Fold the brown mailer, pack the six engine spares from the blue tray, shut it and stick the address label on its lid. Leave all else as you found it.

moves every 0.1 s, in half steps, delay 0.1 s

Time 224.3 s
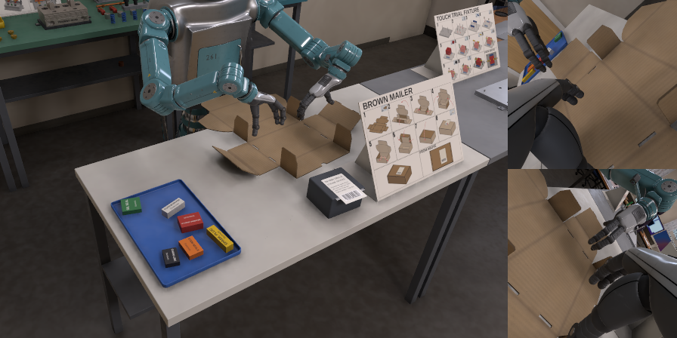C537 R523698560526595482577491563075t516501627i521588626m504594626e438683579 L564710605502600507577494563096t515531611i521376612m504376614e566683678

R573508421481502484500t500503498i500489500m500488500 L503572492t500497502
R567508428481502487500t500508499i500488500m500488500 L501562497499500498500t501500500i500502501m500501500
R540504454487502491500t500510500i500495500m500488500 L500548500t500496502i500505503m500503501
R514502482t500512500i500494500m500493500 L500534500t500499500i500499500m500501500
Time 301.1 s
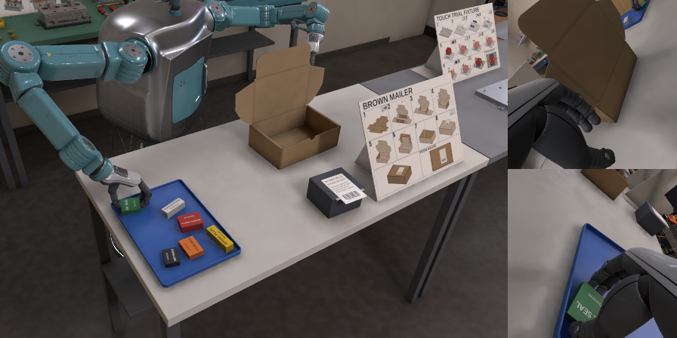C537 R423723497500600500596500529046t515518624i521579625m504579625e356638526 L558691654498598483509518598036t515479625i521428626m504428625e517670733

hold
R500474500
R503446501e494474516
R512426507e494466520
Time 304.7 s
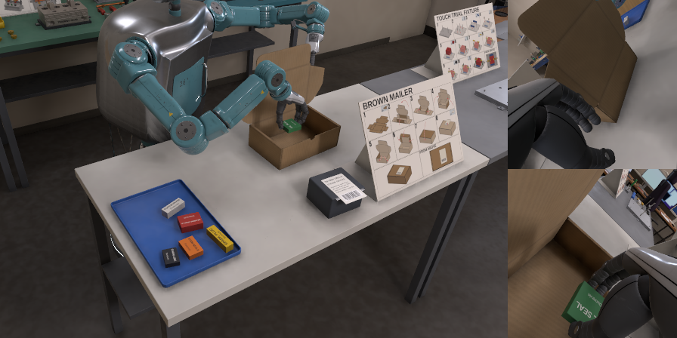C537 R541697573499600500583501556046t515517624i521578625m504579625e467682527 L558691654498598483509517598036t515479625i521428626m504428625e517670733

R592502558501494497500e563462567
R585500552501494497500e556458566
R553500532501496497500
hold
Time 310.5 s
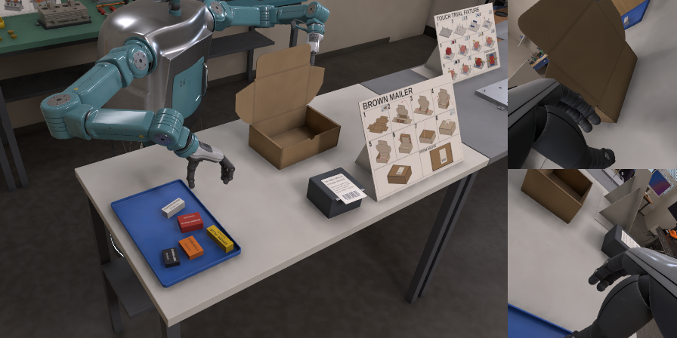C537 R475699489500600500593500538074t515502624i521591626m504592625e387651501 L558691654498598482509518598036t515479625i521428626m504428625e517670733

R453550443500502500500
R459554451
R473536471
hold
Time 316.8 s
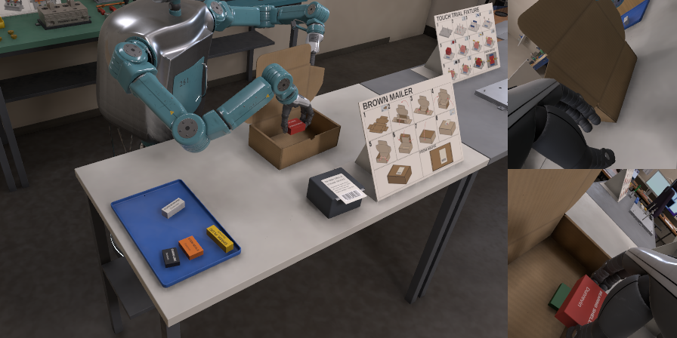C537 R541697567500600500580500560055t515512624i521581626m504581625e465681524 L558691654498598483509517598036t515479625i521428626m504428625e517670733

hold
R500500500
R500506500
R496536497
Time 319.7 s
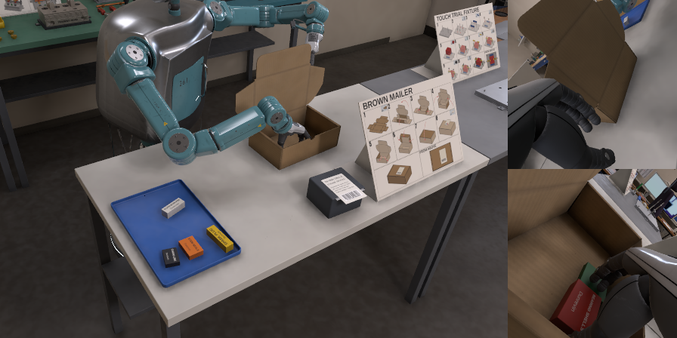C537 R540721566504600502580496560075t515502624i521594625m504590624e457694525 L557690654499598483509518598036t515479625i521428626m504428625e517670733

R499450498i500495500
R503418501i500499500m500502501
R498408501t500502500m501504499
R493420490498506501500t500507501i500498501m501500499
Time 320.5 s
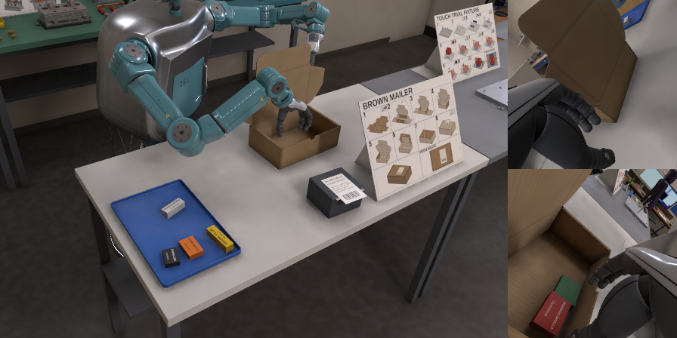C537 R536697559500600500586500550074t515504625i521591625m504595625e457683518 L558691654498598482509518598036t515479625i521428626m504428625e517670733

R449500422500536500500t500498500i500501500m500496500
R449502420501538502500
R449500420501538502500
R449500420498538501500
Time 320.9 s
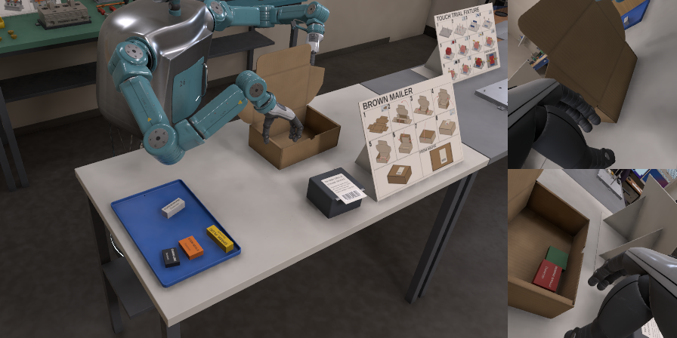C537 R525696543500600501597499525072t515504625i521590626m504592626e442683509 L558691654498598482509518598036t515479625i521428626m504428625e517670733

R449502420498538501500
R448502419501538502500
R449500420501538502500
R449500420500538500500
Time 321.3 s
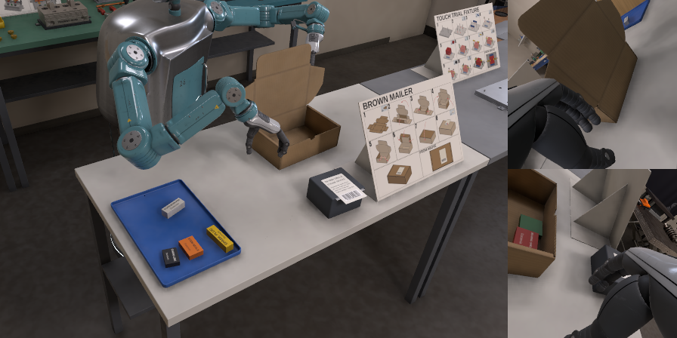C537 R515697527500600500600500500074t515502625i521591626m504591626e431682504 L558691654498598482509518598036t515479625i521428626m504428625e517670733

R449500420498538501500
R449500420498538501500
R449500420500538500500
R449500420500538500500
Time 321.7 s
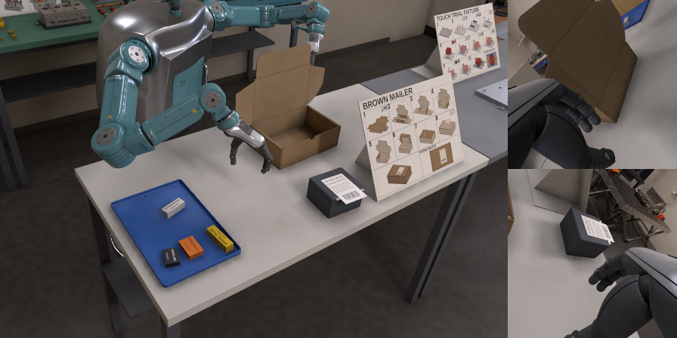C537 R502696508501600500595499468074t515502625i521591626m504591626e412677500 L558691654498598482509518598036t515479625i521428626m504428625e517670733

R449500420500538500500
R448502419501538502500
R450502418499538503500
R449500420498538501500
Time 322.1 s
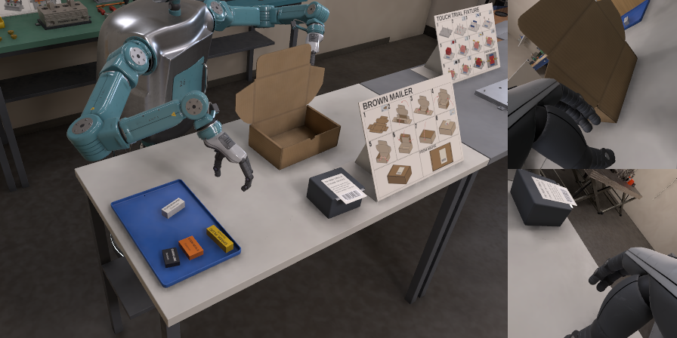C537 R491697491500600501582500443074t515502625i521591626m504591626e400670500 L558691654498598482509518598036t515479625i521428626m504428625e517670733

R449500420500538500500
R449504422500536500500
R450510424498532501500
R455522429498524501500
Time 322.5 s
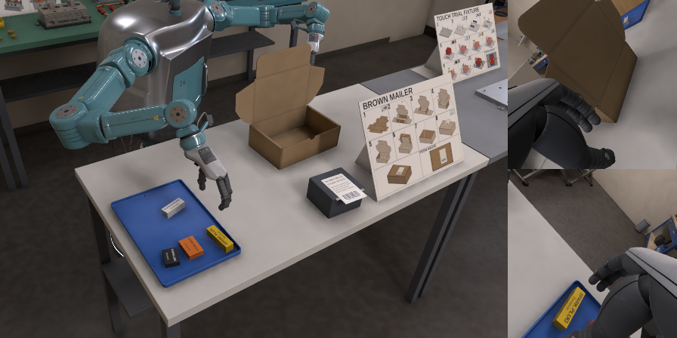C537 R480697474500600500563500423074t515502625i521591626m504591626e391661500 L558691654498598482509518598036t515479625i521428626m504428625e517670733

R458536436500516500500
R462550443500508500500
R467552449
R480534467
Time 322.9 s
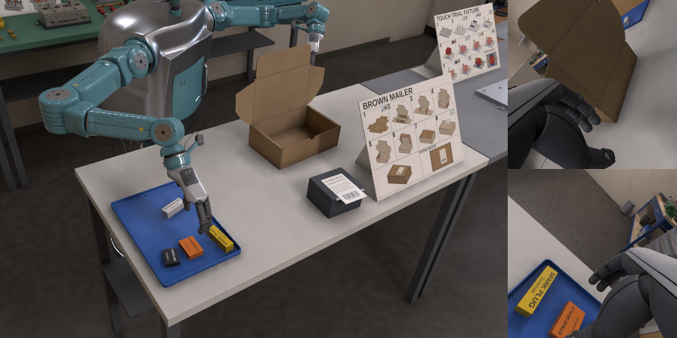C537 R471706460500600501555500417074t515502625i521591626m504591626e387652501 L558691654498598482509518598036t515479625i521428626m504428625e517670733

R492514488
hold
R501500502
R501504502
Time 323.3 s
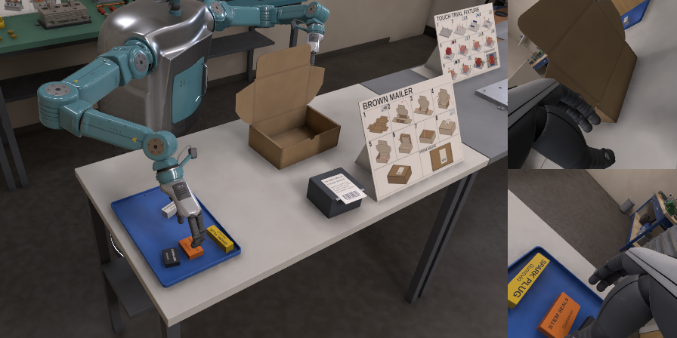C537 R469709457500600500555500417074t515502625i521591626m504591626e387651502 L558691654498598483509518598036t515479625i521428626m504428625e517670733

R500528504
R497554508
R499556507
R499542503
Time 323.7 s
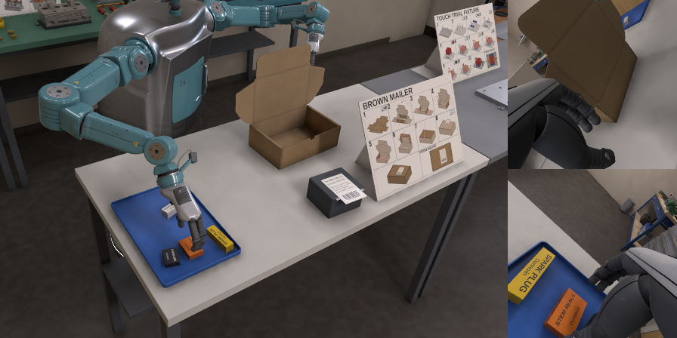C537 R469715458500600500555500417074t515502625i521591626m504591626e387652501 L558691654498598483509518598036t515479625i521428626m504428625e517670733

R498536501
R500532500
R500520500
hold
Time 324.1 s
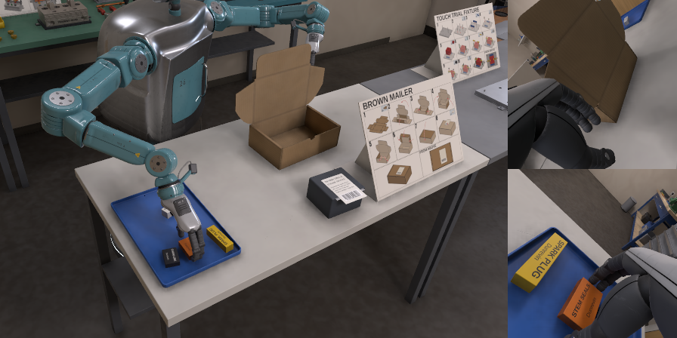C537 R469723459500600500555500417074t515502625i521591626m504591626e388656501 L558691654498598483509518598036t515479625i521428626m504428625e517670733

hold
R500502500t500501500i500498500m500497500
Rt500507500i500492500m500491500
Rt500510500i500489500m500488500
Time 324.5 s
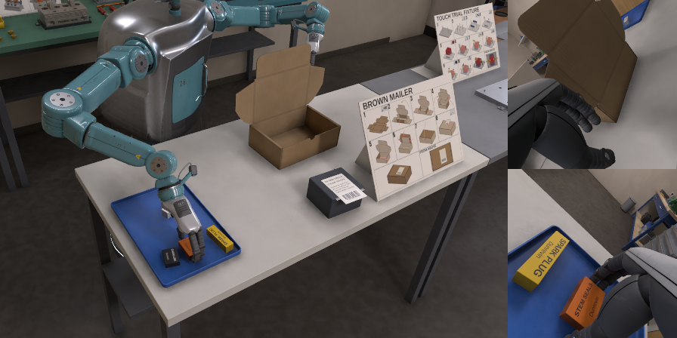C537 R469723459500600500555500417069t515504625i521588626m504589625e388657501 L558691654498598483509518598036t515479625i521428626m504428625e517670733

Rt500510500i500489500m500488500
Rt500510500i500495500m500495500
Rt500502500i500499500m500500499
Rt500509499i500495499m500498499
Rt501516498i500490499m500495499
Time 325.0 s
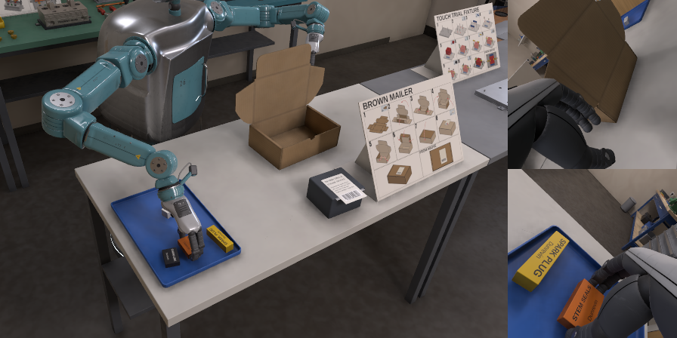C537 R469723459500600500555500417057t515510625i521581626m504582625e388657501 L558691654498598483509518598036t515479625i521428626m504428625e517670733

Rt501518498i500488499m500494499
Rt501519497i500486498m500491499
Rt501519498
hold
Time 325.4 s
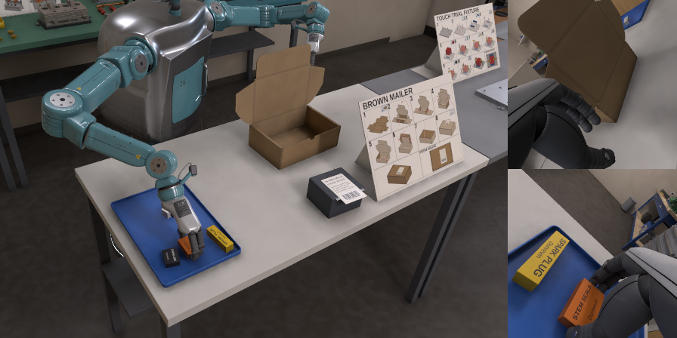C537 R469723459500600500555500417055t515511624i521580625m504581625e388657501 L558691654498598483509518598036t515479625i521428626m504428625e517670733

hold
R501474502
R503446505
R508424512
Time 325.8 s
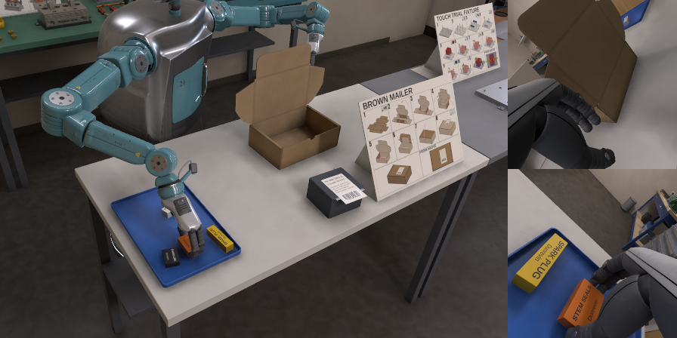C537 R469720459500600500555500417055t515510624i521580625m504580625e388656501 L558691654498598483509517598036t515479625i521428626m504428625e517670733

R512416521500498500500
R520416533500494500500
R526424545500490500500
R533446555500482500500
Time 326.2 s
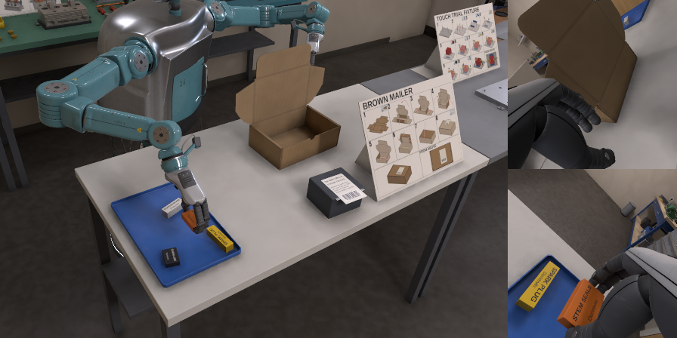C537 R473701466500600500559500419055t515510624i521580625m504580625e387651502 L558691654498598483509517598036t515479625i521428626m504428625e517670733

R537470564500474500500
R543488572500468500500e523546493
R546496578500464500500e526554494
R547500580502462499500e533556495
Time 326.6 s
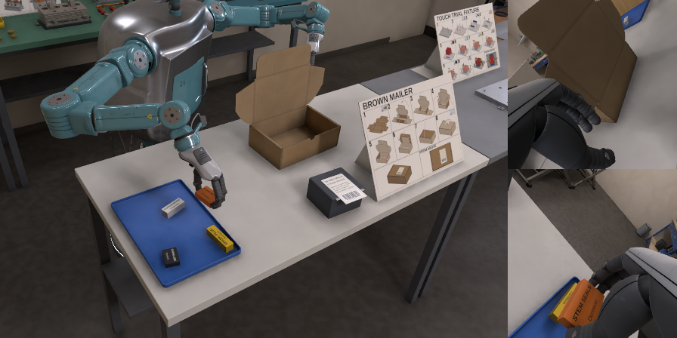C537 R481697479500600499573499432055t515510624i521580625m504580625e389657501 L558691654498598483509517598036t515479625i521428626m504428625e517670733

R546502578503462501500e542550495
R547500580501462502500e549548496
R547500580500462500500e553548499
R547502580502462499500e556544502
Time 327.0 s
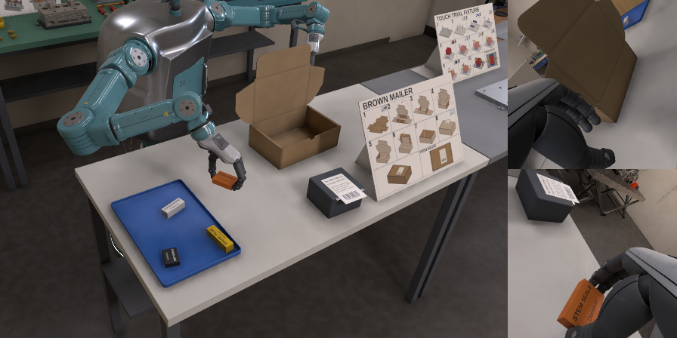C537 R492697498500600500591500458055t515510624i521580625m504580625e401671500 L558691654498598483509517598036t515479625i521428626m504428625e517670733

R547500580502462499500
R547500580500462500500
R545500580500462500500
R547500580502462499500
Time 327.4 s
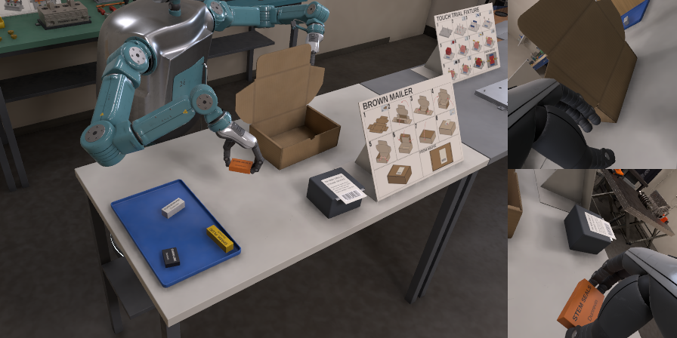C537 R501697513500600500598500482055t515510624i521580625m504580625e411677500 L558691654498598483509517598036t515479625i521428626m504428625e517670733

R546500578502462499500
R546500578500462500500
R547500580500462500500
R547500580500464500500
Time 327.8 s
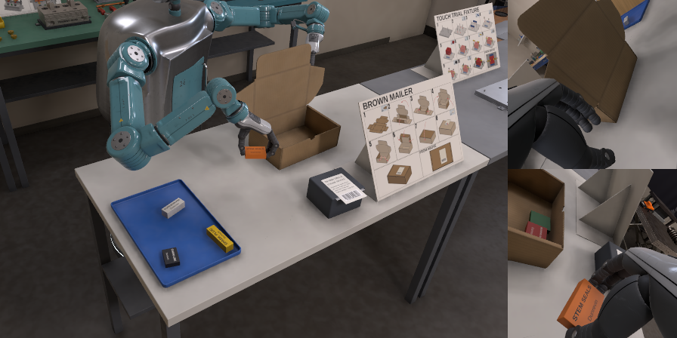C537 R512697532500600500599500514055t515510624i521580625m504580625e430683505 L558691654498598483509517598036t515479625i521428626m504428625e517670733

R545500580502464499500
R545500580502462499500
R547500580500462500500
R547500580500462500500
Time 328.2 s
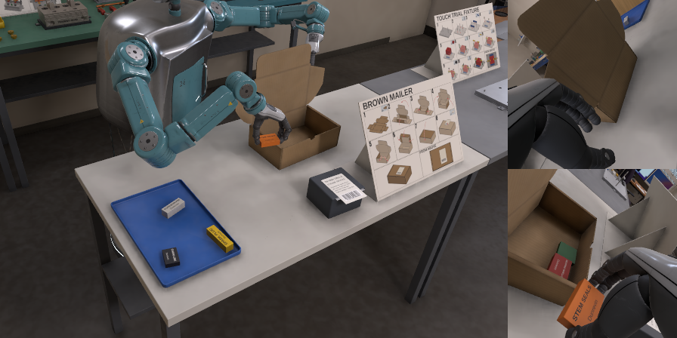C537 R522697550499600500591501541055t515510624i521580625m504580625e446684511 L558691654498598483509517598036t515479625i521428626m504428625e517670733

R547500580501462497500
R547498580501462497500
R544500579500462500500
R545500580500462500500
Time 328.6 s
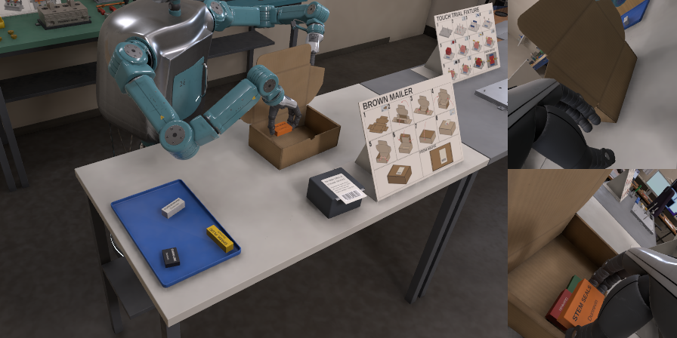C537 R531697565500600500578500563055t515510624i521580625m504580625e457684518 L558691654498598483509517598036t515479625i521428626m504428625e517670733

R547500580502464499500
R547498580501464497500
R546500578499462498500
R545500580500462500500
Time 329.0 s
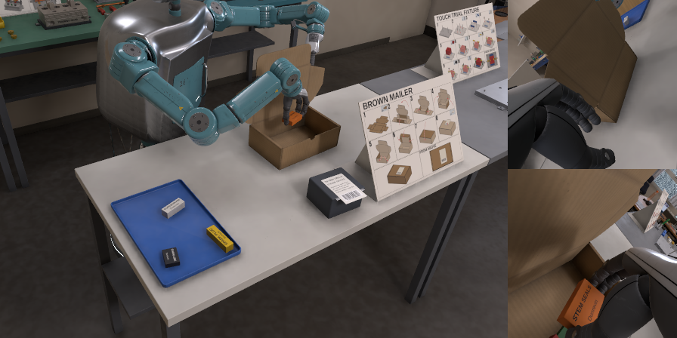C537 R543697584500600500554500584055t515510624i521580625m504580625e474679535 L558691654498598483509517598036t515479625i521428626m504428625e517670733

R543500575500466500500
R526498545501478497500
R510500515
R500500500
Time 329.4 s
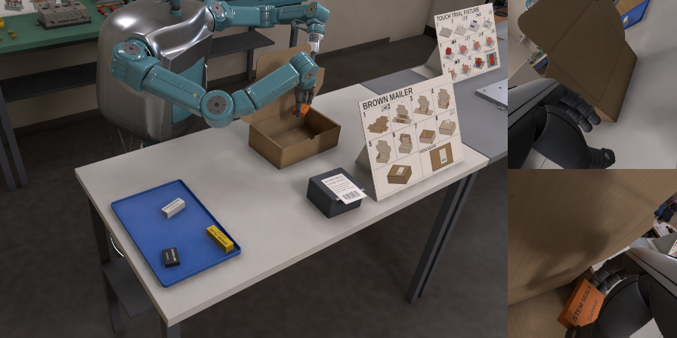C537 R549697595500600500539500592055t515510624i521580625m504580625e481674545 L558691654498598483509517598036t515479625i521428626m504428625e517670733

hold
R500506500
R502536499
R501570497
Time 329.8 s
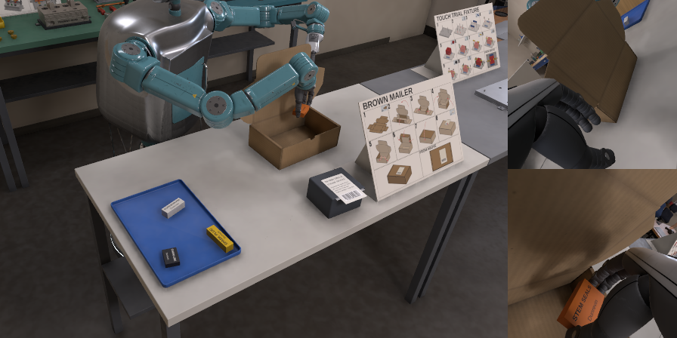C537 R549698595501600500540500592055t515510624i521580625m504580625e481674545 L558691654498598483509518598036t515479625i521428626m504428625e517670733

R499588498
R500588500
R500572500
R500554500
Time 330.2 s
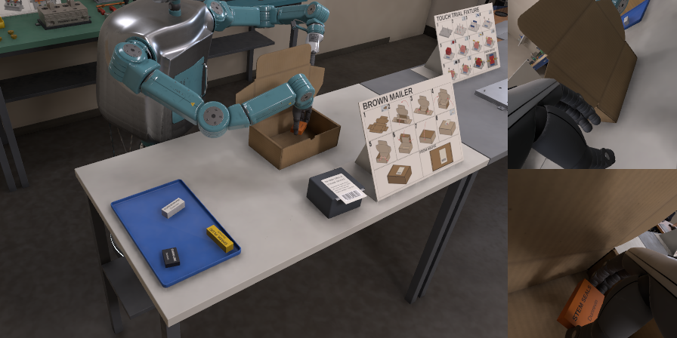C537 R549718594500600500540500592055t515510624i521580625m504580625e477685546 L558691654498598483509517598036t515479625i521428626m504428625e517670733

R500540500
R498530501t501515498i499491499m500494499
R498516501t500505500i500497500m500498500
R500504500t500499500i500501500m500501500
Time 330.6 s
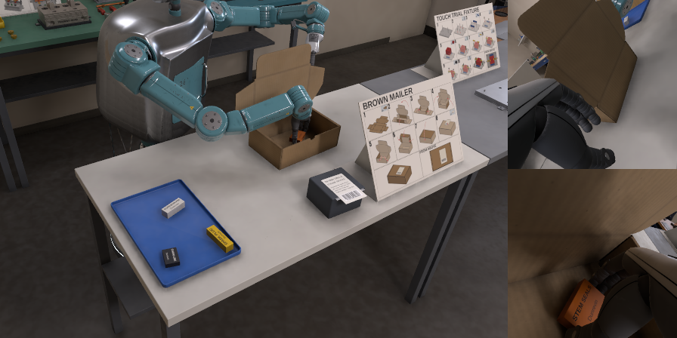C537 R549724594501600500540499592055t515510624i521580625m504580625e476687547 L558691654498598483509517598036t515479625i521428626m504428625e517670733

Rt500499500i500501500m500501500
Rt500498500i500502500m500502500
Rt500498500i500502500m500503500
Rt500494500i500506500m500507500
Rt500491500i500508500m500510500
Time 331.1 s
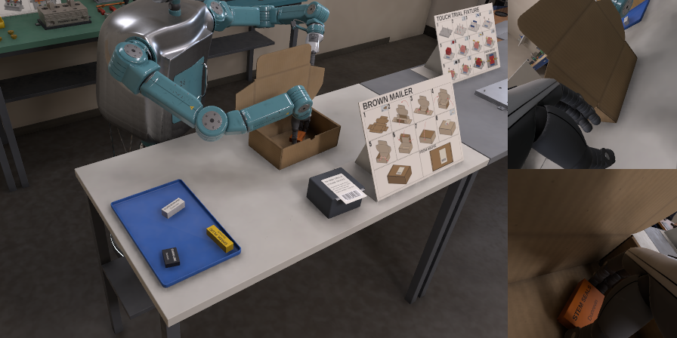C537 R549724594501600500540500592059t515508624i521583625m504583625e476687547 L558691654498598483509518598036t515479625i521428626m504428625e517670733

Rt500491500m500509500
Rt500494500m500507500
Rt500499500m500505500
Rt500501500i500499500m500502500
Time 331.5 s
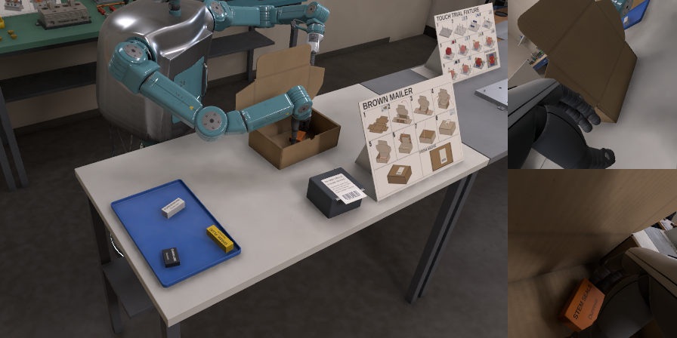C537 R549724594501600500540499592077t515499624i521590625m504592625e476688547 L558691654498598483509517598036t515479625i521428626m504428625e517670733

Rt500508501i500495501m500496501
R500502500t500515501i500491501m500493501
Rt501520500i499489500m500491500
R500498500t501515500i500493500
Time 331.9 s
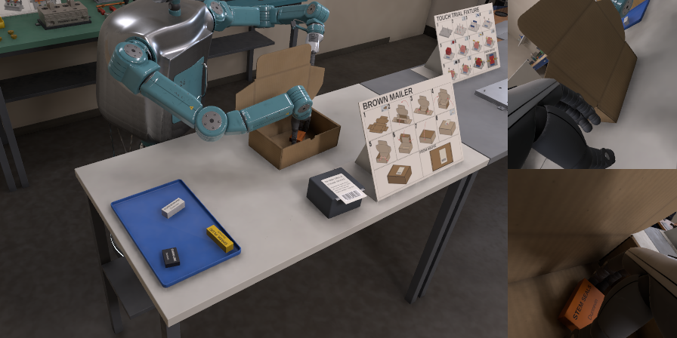C537 R549724594501600500540500592061t515508625i521582626m504587625e476687547 L558691654498598483509518598036t515479625i521428626m504428625e517670733

R501468502t500509499i500495499m500495499
R501430502t500500499i500497499m500498500
R500408500500500500500t500495499i500500499m500501500e517452490
R499410498t500497500i500499500m500500501
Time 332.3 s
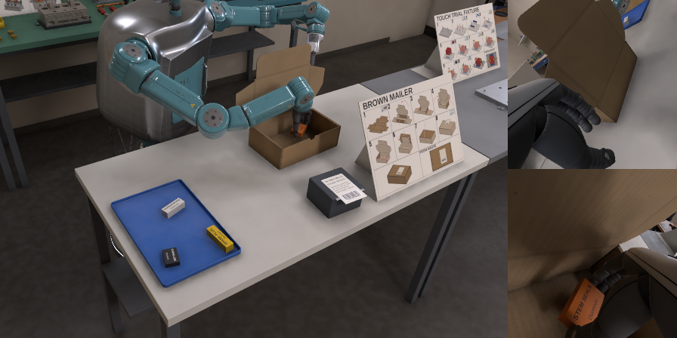C537 R549711594500600500540500592059t515509624i521582625m504584625e478682546 L558691654498598483509518598036t515479625i521428626m504428625e517670733

R495422489500502500500t500505500i500496500m500498500
R484434476500504500500t501515499i500490499m500493499
R470456450500508500500t501520498i500487499m500492499
R457478428501514502500t499500500i500501500m500499500
